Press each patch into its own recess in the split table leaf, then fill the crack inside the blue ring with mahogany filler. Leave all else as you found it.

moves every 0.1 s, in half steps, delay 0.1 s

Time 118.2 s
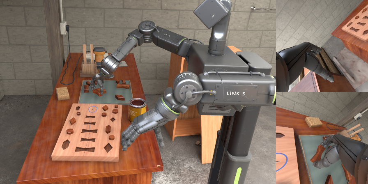C526 R452661573500600500429500570055t513505605i519574605m505573605r492534550l482533545e516587610 L509612399500600500600500502080t513510603i518411604m503410605r489410602l476412586e607567396

R506500369500466500500r500500498e460494431
R507500371500466500500e464496432
R508500370498466501500e465500428
R509500372498466501500r499501499l500501499e468500426
R509500372498466501500
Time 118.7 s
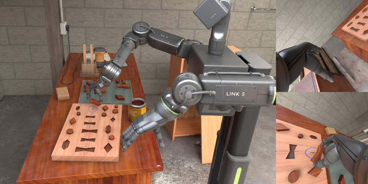C526 R453661545500600501414500551055t513505604i520574605m505573605r492534548l482534544e508585595 L509612399500600500600500502080t513510603i518411604m503410605r489410602l476412586e607567396

R507500371498466501500
R507500371498466501500
R507500373498466501500r500501499e480512416
R507500373498466501500e485508412
R507498373498464501500e489510411
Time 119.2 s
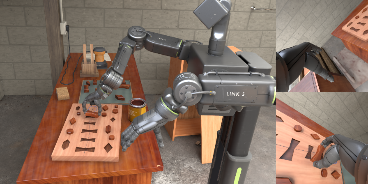C526 R454661516500600500404500527055t513505604i520574605m505573605r491535547l482535543e502587578 L509612399500600500600500502080t513510603i518411604m503410605r489410602l476412586e607567396

R507498373500464500500e492514410
R507500373500466500500e497520410
R507506384498470501500e500524413
R507520403498476501500e502542432
R504528431499484503500e500558451
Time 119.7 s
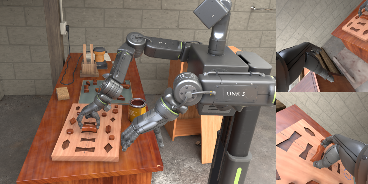C526 R455662487501600501400501501055t513505604i520574605m505573605r491535547l482535543e501592555 L509612398500600500600500502080t513510603i518411604m503410605r489410602l476412586e607567396

R503534459e500566475
R502528482e498552488
hold
R501506502
R501500502498500501500
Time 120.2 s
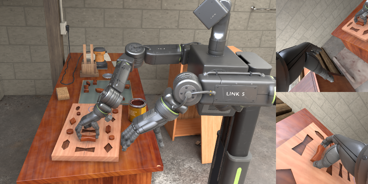C526 R455668481500600501400500497055t513505604i520574605m505573605r491535547l482535543e501601552 L509612399500600500600500502080t513510603i518411604m503410605r489410602l476412586e607567396

hold
hold
R499500511500498500500
R497500516500496500500
R497502516
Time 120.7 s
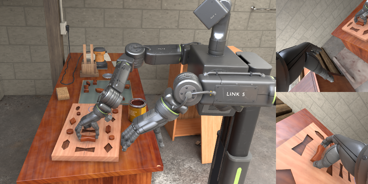C526 R455668482500600500400500496055t513505604i520574605m505573605r491535547l482535543e500601553 L509612399500600500600500502080t513510603i518411604m503410605r489410602l476412586e607567396

hold
R501504504
R501504502
R503506501
R503506503e500516500
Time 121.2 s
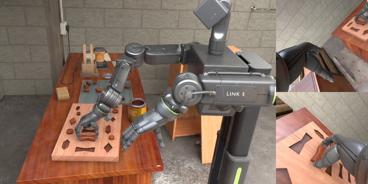C526 R455669483500600500400500496055t512505604i520574605m505573605r491535547l482535543e500602554 L509612399500600500600500502080t513510603i518411604m503410605r489410602l476412586e607567396

hold
hold
hold
R501502502
hold
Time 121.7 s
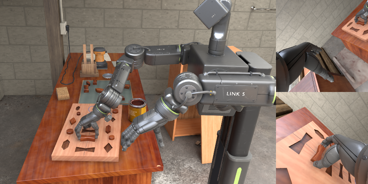C526 R455669483500600500400500496055t512506604i520574605m505574605r491535547l482535543e500603554 L509612399500600500600500502080t513510603i518411604m503410605r489410602l476412586e607567396

R499502503t502512500i500494500r500501500
hold
hold
R503500501
hold
hold
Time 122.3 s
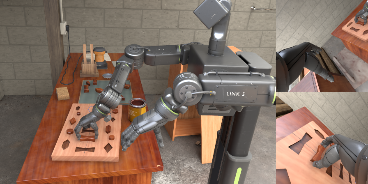C526 R454670483500600500400500496055t513505605i520574605m505573605r492536547l482535543e500604554 L509612399500600500600500502080t513510603i518411604m503410605r489410602l476412586e607567396

R503498501
hold
R503502501
R503506503
R503508503
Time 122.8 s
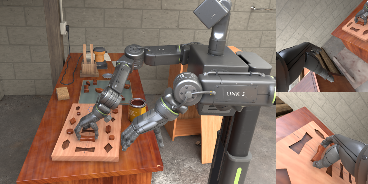C526 R454670483500600500400500496055t513505605i520574605m505573605r492536547l482535543e500604554 L509612399500600500600500502080t513510603i518411604m503410605r489410602l476412586e607567396

R503506501
R503500501
R503498501t500510500i500496500m500495499
R503496501t500503500i500499500m500498500
Rt500499500i500501500m500501500
Rt500499500i500501500m500501500
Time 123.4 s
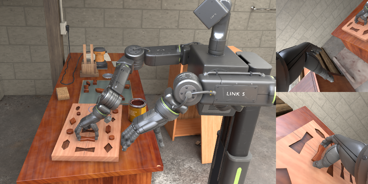C526 R454671483500600500400500496056t513505605i520574605m505573605r492536547l482535543e500604554 L509612399500600500600500502080t513510603i518411604m503410605r489410602l476412586e607567396

Rt500498500i500502500m500502500
Rt500498500i500503500m500502500
Rt500497500i500503500m500503500
Rm500503500r500500501l500499501
Rr500500503l500500503
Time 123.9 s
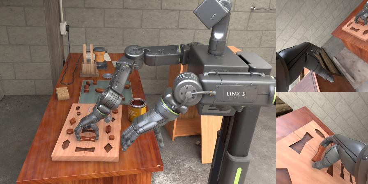C526 R454670483500600500400500496062t513502605i520577605m505576605r492536547l482535543e500604554 L509612399500600500600500502080t513510603i518411604m503410605r489410602l476412586e607567396

Rr500499503l500499503
R501494504r500498505l501498503
R502472506r500499503l501498504
R504448511500496500500t500503500i500497500m500497500r500499505l500499504
R513444544500484500500t500508500i500491500m500492500l500500503
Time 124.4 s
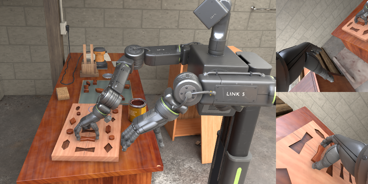C526 R454669483500600500400500495065t513500605i520578605m505578605r492534552l482533547e500603554 L509612399500600500600500502080t513510603i518411604m503410605r489410602l476412586e607567396

R523458579500468500500t500502500i500499500m500499500l500500501e498460604
R531480608500458500500t500507500i500497500m500497500r500500499l500500499
R532494618500454500500t500503500i500496500m500496500r499500500l501500500
R534502619499452498500t500504500i500495500r500500501
R534504619499452498500t500499500i499500500m500498500r500500501l500500501e538488637
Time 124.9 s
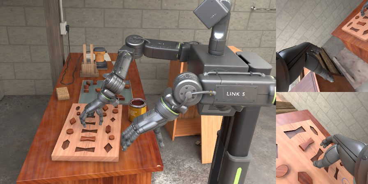C526 R459662501499600500404499471050t513508605i520571605m505571605r491534555l482533550e502596582 L509612399500600500600500502080t513510603i518411604m503410605r489410602l476412586e607567396

R534504619499452498500t500505500i500498500m500498500r500500499l500500499
R534504619499452498500t500501500m500498500r500500499l500501500
R535506621501452497500t500502500i500498500l501500500
R535506621501452497500t500507499i500496499m500495499r500500499l500500499
R535506621500452500500t500501500i500499500m500499500r500500501l500500501e575482595
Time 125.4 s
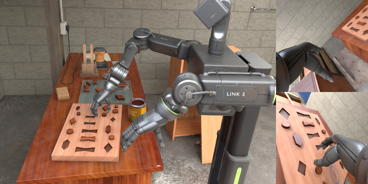C526 R465662524500600500419500442045t513510605i520568605m505569605r492534555l482533550e511594604 L509612399500600500600500502080t513510603i518411604m503410605r489410602l476412586e607567396

R533504620500452500500t500499500e575484584
R533504620500452500500i500502500r500500501l500500501e577498577
R532504618499452498500i500501500m500501500
R533506620499452498500
R533506620499452498500
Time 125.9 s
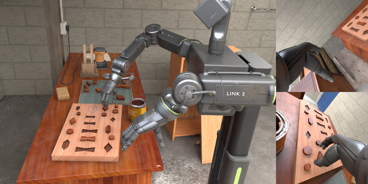C526 R472664549499600500444500417044t513511605i520568605m505567605r492534556l482533550e528593623 L509612399500600500600500502080t513510603i518411604m503410605r489410602l476412586e607567396

R534506619500450500500
R534506617500452500500
R532504612500454500500
R529504604501458497500
R523504585501464497500
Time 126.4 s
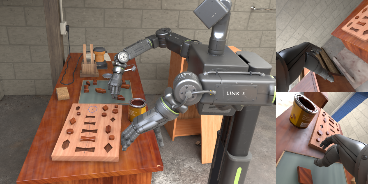C526 R479665574499600499477499403044t513511604i520568605m505568605r492534556l482533550e543600634 L509612399500600500600500502080t513510603i518411604m503410605r489410602l476412586e607567396

R518504564501474497500
R511502538502484499500e505496502 Le500500500
hold
hold
R503500501500500500500
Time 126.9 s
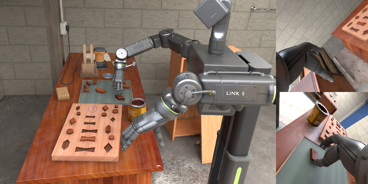C526 R482665587500600500495500400044t513511604i520568605m505568605r492534556l482533550e547601635 L509612399500600500600500502080t513510603i518411604m503410605r489410602l476412586e607567396

hold
hold
R502516499
R500532500499498498500
R500540500
